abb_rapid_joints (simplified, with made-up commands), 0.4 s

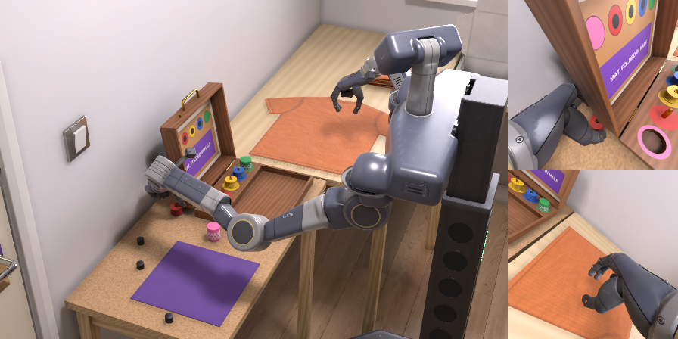R joints 96 54 -41 106 68 -104 -15, 337 -487 913, 0 0 -100, 100 0 0, 40, tips 15 19 124, 24 74 125, 6 75 125, -10 40 66, -22 39 60. L joints 9 68 -39 37 67 -68 -13, 683 47 816, -21 -35 -91, -87 50 1, 59, tips 15 -10 125, 24 -84 125, 7 -84 126, -10 -40 66, -21 -39 60. Torso joints 454. Base. Camera -210 1527 2030, 33 -77 -55, -92 -40 0
T_ROB_R: MoveAbsJ [95.9,54.3,-40.6,106.4,68.1,-104.0,-15.5], v10, fine, tool0;
T_ROB_R: g_MoveTo 40.2;
T_ROB_R: Set_thumb [15.3,19.1,124.1];
T_ROB_R: Set_index [23.6,74.0,125.2];
T_ROB_R: Set_middle [6.0,74.5,125.0];
T_ROB_R: Set_ring [-10.0,40.2,65.8];
T_ROB_R: Set_little [-21.5,39.2,59.5];
T_ROB_L: MoveAbsJ [9.4,67.7,-38.8,36.9,67.4,-67.6,-13.2], v10, fine, tool0;
T_ROB_L: g_MoveTo 58.8;
T_ROB_L: Set_thumb [14.7,-9.9,124.6];
T_ROB_L: Set_index [23.5,-83.6,125.2];
T_ROB_L: Set_middle [6.7,-83.9,125.5];
T_ROB_L: Set_ring [-9.9,-39.8,65.8];
T_ROB_L: Set_little [-21.5,-38.9,59.5];
Set_torso [454.4];
Set_base [0.0,0.0,0.0];

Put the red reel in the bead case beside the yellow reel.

T_ROB_R: g_MoveTo 40.4;
T_ROB_R: Set_thumb [15.4,18.9,124.1];
T_ROB_R: Set_index [23.6,73.8,125.2];
T_ROB_R: Set_middle [6.0,74.9,124.9];
T_ROB_R: Set_ring [-10.1,40.3,65.5];
T_ROB_R: Set_little [-21.1,38.4,59.7];
T_ROB_L: MoveAbsJ [8.8,65.3,-38.0,34.6,67.6,-64.8,-16.7], v80, fine, tool0;
T_ROB_L: g_MoveTo 46.8;
T_ROB_L: Set_thumb [14.8,-16.1,124.6];
T_ROB_L: Set_index [23.5,-76.3,125.2];
T_ROB_L: Set_middle [6.7,-76.1,125.6];
T_ROB_L: Set_ring [-9.9,-39.8,66.0];
T_ROB_L: Set_little [-20.9,-38.8,58.7];
